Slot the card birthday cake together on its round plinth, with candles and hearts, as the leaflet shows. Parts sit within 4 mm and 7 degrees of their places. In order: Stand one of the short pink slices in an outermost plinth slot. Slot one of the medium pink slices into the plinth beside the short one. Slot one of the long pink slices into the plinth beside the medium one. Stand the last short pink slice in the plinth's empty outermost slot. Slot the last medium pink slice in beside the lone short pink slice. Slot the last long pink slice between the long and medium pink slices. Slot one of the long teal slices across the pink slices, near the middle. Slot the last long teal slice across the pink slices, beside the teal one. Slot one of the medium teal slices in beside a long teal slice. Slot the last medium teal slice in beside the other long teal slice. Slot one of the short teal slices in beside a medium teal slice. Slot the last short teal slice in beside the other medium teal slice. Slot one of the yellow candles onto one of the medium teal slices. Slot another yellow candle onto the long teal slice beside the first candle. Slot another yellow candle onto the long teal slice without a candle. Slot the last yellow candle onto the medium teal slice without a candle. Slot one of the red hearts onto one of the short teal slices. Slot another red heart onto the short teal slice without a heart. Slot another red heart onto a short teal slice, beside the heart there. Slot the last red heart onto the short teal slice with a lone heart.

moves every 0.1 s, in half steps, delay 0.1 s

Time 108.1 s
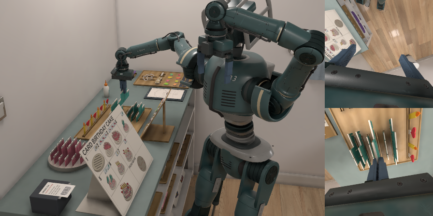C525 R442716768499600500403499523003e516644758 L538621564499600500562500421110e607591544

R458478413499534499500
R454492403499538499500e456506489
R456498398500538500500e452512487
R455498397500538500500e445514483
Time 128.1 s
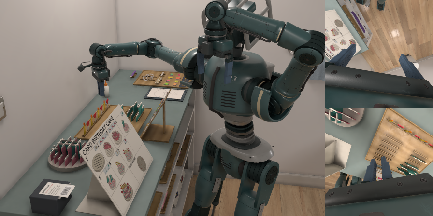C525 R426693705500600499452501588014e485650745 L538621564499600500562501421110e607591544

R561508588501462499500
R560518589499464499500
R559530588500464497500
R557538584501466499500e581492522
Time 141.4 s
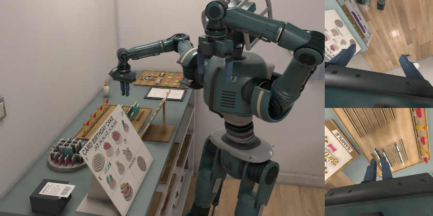C525 R449714749500600500409500542014e521647759 L538621564499600500562501421110e607591545

R545548579500470500500
R538550566500474500500
R523552542500484500500
R508548517e499520501
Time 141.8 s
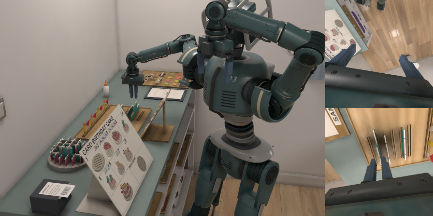C525 R458725765500600500403500523014e529648760 L538621564499600500562501421110e607591544

R500534503
R500518500
hold
hold
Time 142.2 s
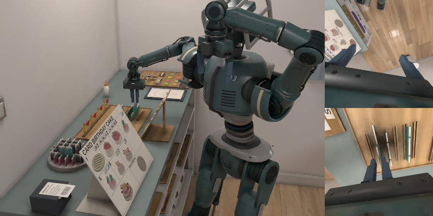C525 R458731766500600500402500522014e529651760 L538621564499600500562500421110e607591544

R500502500
R500510500
R497518500501500501500
R497526500
R499530501
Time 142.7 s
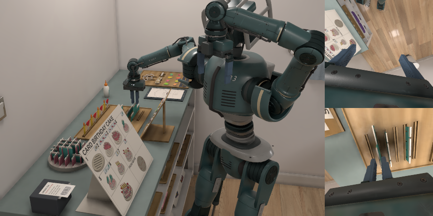C525 R458733766500600500402500522014e528652760 L538621564499600500562501421110e607591544

R500526500
R500516500
hold
R500502500
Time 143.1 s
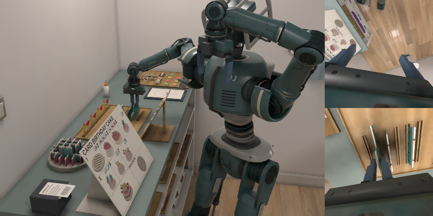C525 R457739766499600500402499522014e527653760 L538621564499600500562501421110e607591544

R500500500500500500487
hold
hold
hold
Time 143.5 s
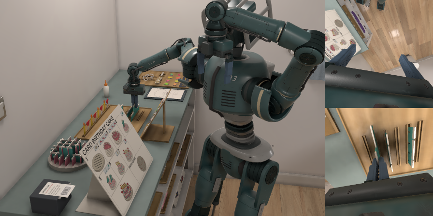C525 R457739766499600500402499522003e527653760 L538621564499600500562500421110e607591544

hold
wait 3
R500484500
R500464500
R500440500e517486500 Le500502500
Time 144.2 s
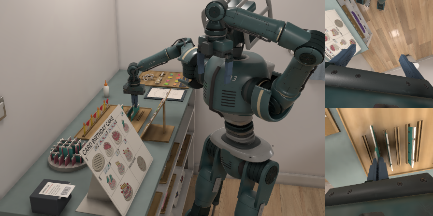C525 R457738766499600500402499522003e527652760 L538621564499600500562500421110e607591544

R499422499e521482499
R497406494e516476499
R493400487499502499500e507474499
R480422467500514500500e493480498
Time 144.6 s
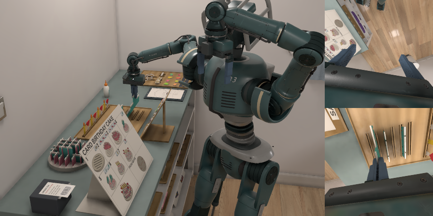C525 R457719765499600500403499522003e531647759 L538621564499600500562500421110e607591544

R465452445500526500500e470486498
R451478425500534500500e451494497
R446492417500536500500e438500496
R446498411500538500500e432504493
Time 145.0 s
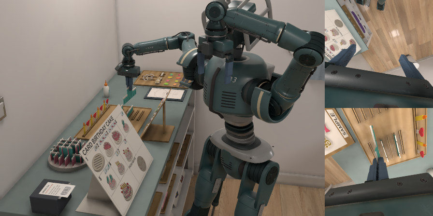C525 R451709755499600500408499538003e526645759 L538621564499600500562500421110e607592545

R447498412500538500500e432506490
R444498412499538501500e428508485
R444498412499538501500e427508481
R444498412500538500500e426514477
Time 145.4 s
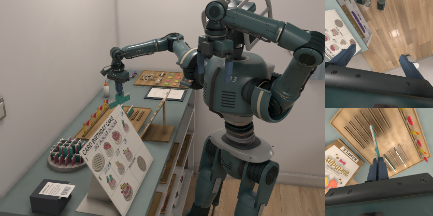C525 R439709736500600500422500562003e511646757 L538621564499600500562500421110e607592545

R444496412500538500500
R444496412499538501500
R447498412500538500500
R446498411500538500500
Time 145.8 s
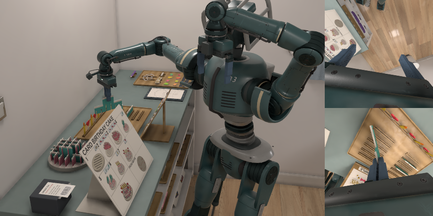C525 R427708717500600500442500582003e495649751 L538621564499600500562500421110e607592545

R444498412501538501500
R444498412501538501500
R446498414500538500500
R446496411499538501500
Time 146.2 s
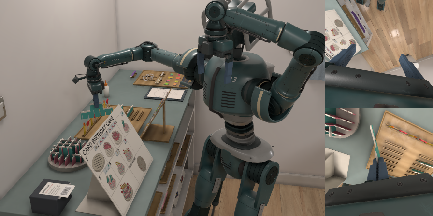C525 R416708698501600500468500595003e478653739 L538621564499600500562500421110e607592545

R444496412500538503500e437510425
R444496412500538503500e443506419
R447498415501538501500e448506414
R454500422500536500500e460506420
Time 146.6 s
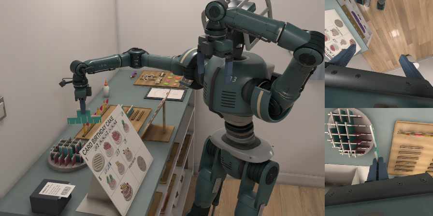C525 R402707676501600500500500600003e462656718 L538621564499600500562500421110e607591544

R461502435499532501500e468504428
R470510454499522501500e480506447
R481518471e488506464
R490518487501502501500e493506481
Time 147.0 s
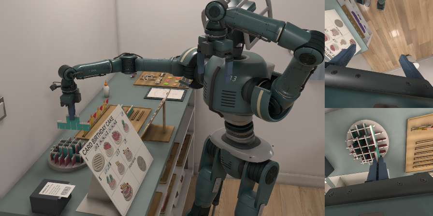C525 R395708664501600499519501598003e457657707 L538621564499600500562500421110e607591544

R496512496
R500510500
R501508501
R501506501
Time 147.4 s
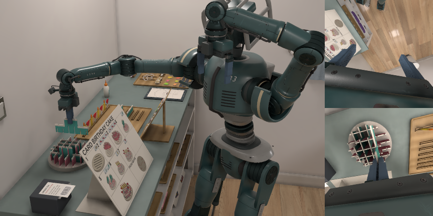C525 R394711662500600500520500598003e456658705 L538621564499600500562501421110e607591544

R500502500
hold
hold
R500510503
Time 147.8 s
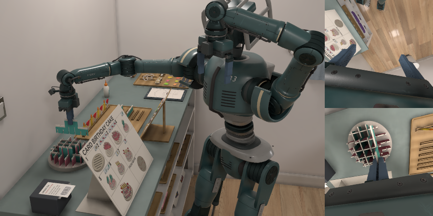C525 R394711663501600500520500598003e456658705 L538621564499600500562501421110e607591544

R501522504499500499500
R501524504
R499520501
R500520500
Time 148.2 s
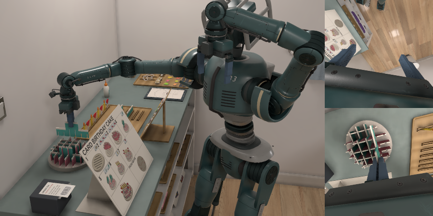C525 R394715663501600499520501598003e457660705 L538621564499600500562500421110e607591544

R500522500
R500524500
R500528500
R500532500
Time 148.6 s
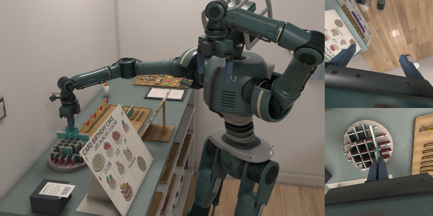C525 R394721663501600499520501598003e457662705 L538621564499600500562500421110e607591544

R500532500
R501530499
R500530500
R500530500
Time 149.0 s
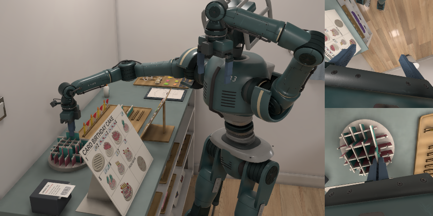C525 R394728663501600499520501598003e457665704 L538621564499600500562500421110e607591544

R500530500
R500526500
R501522501
R500516500
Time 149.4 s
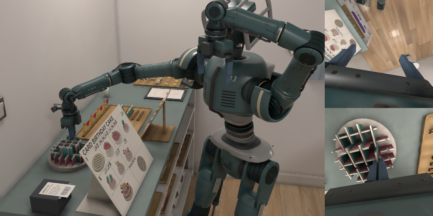C525 R394733663501600499520501598003e457666703 L538621564499600500562500421110e607591544

R500512500
hold
R500504500500500500500
hold
hold
R500500500
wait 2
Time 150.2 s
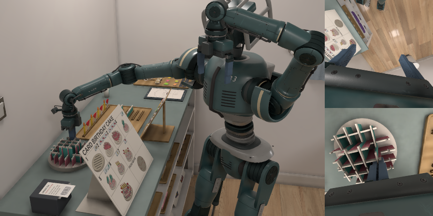C525 R394735663501600499520501598003e457667702 L538621564499600500562500421110e607591544

hold
R500500500500500500511
hold
hold
hold
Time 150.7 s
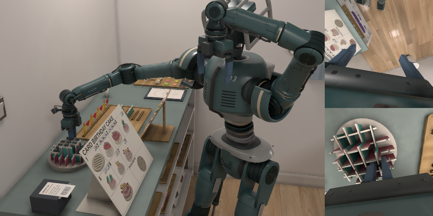C525 R394735663501600499520501598014e457667703 L538621564499600500562501421110e607591544

R500492500
R500472500
R504446507500498500500
R514424523500490500500
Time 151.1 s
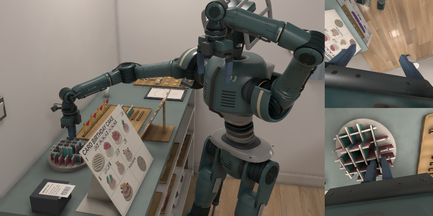C525 R394731663501600499520501598014e457666703 L538621564499600500562500421110e607591544

R523416544500482500500
R534424565500472500500
R542434576499466499500
R545438582499466499500
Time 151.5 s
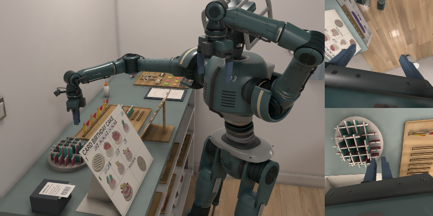C525 R400714674500600499504501600014e461660715 L538621564499600500562501421110e607591544

R545436582500466500500
R546438583501464499500
R546444583500462497500
R546450586499462499500
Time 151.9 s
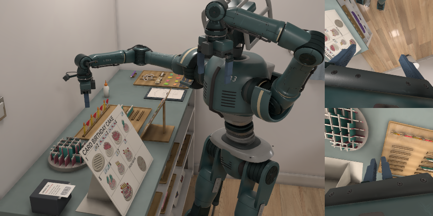C525 R410701692500600500477500597014e471654732 L538621564499600500562501421110e607591544

R549460589500462500500
R550472590501462499500
R550484590500462497500
R550498590500462497500e571490546
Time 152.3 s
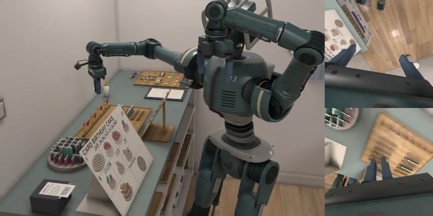C525 R421693714500600500448501585014e488649747 L538621564499600500562501421110e607591544

R550510590500462500500e571494540
R549524589500462500500
R549536589500462500500
R547546588500462500500
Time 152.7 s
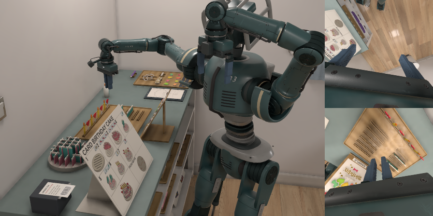C525 R431696731500600500428500570014e500648753 L538621564499600500562501421110e607592544

R546554586500462500500e559498519
R544560585501464499500e552504514
R545562582500464500500e549504511
R545562582500464500500e544504508
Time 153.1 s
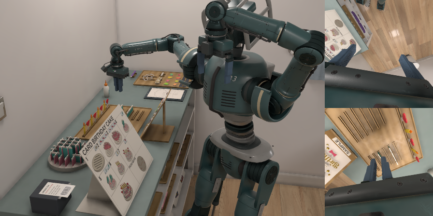C525 R442710751500600500410500544014e516647758 L538621564499600500562500421110e607591544

R543560578500466500500e537510507
R539562570500470500500
R530564555500476500500
R518560530
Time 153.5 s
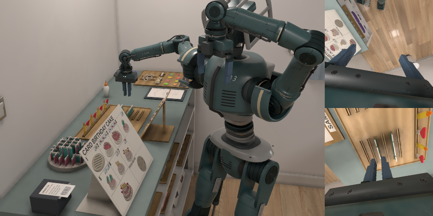C525 R450724766500600500403500524014e522650759 L538621564499600500562500421110e607591544

R505548509501496501500
R500530500
R500516500500500500500
hold
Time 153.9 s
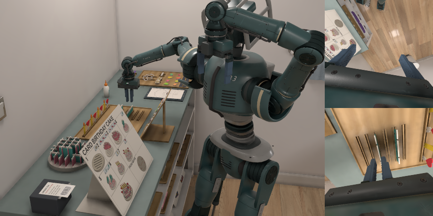C525 R450732768500600500402500522014e521651759 L538621564499600500562501421110e607591544

hold
hold
R500510500
R500524500
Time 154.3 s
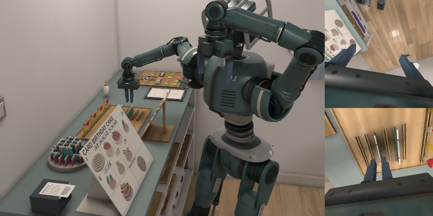C525 R450732768500600500402500522014e521651759 L538621564499600500562501421110e607591544

R497540500e489514500
R497550500e487522498 Le499504501
R500552500
R501548501
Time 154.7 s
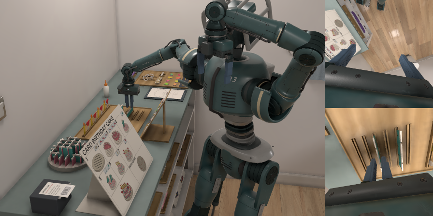C525 R450741768500600500402500522014e519654759 L538621564499600500562501421110e607592544

R501534499
R500520500
hold
R500502500
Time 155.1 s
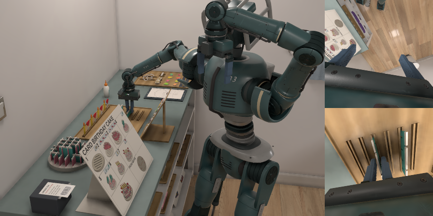C525 R450748768500600500402500522014e516656758 L538621564499600500562501421110e607592544

hold
R500500500500500500487
hold
hold
hold
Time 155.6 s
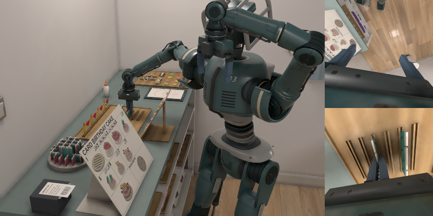C525 R450748768500600500402500522003e516656758 L538621564499600500562500421110e607592544

hold
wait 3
R500484500
R500462500
R500438500e521484505
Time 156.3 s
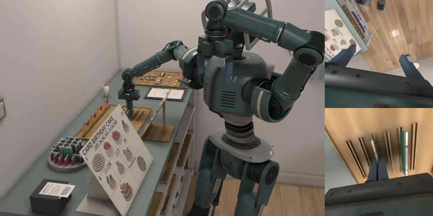C525 R450746768500600500402500522002e516656758 L538621564499600500562500421110e607592544

R500420500e528482506
R499404496e525476503 Le500498500
R493400487500502500500e518472502 Le499500499
R481424466500514500500e497482500
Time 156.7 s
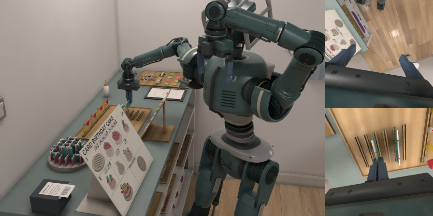C525 R450730767500600500402500522002e522651759 L538621564499600500562500421110e607591544

R469456444500528500500
R455482427500536500500
R453496418500538500500
R451500414500538500500e445508489
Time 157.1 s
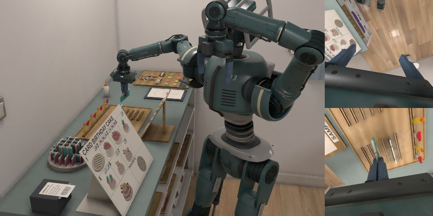C525 R443718754500600500409500542002e515648758 L538621564499600500562500421110e607591544

R453500415500538500500
R453500415499538501500
R453500415499540501500
R451502414500540500500
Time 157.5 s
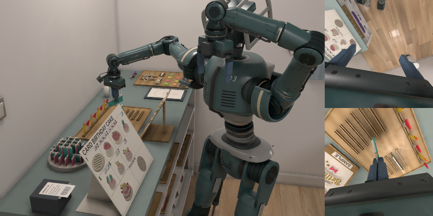C525 R434718738500600500422500563002e506649756 L538621564499600500562501421110e607591544

R453502415500538500500
R451500417500538500500
R451500417499540501500
R451500414499540501500
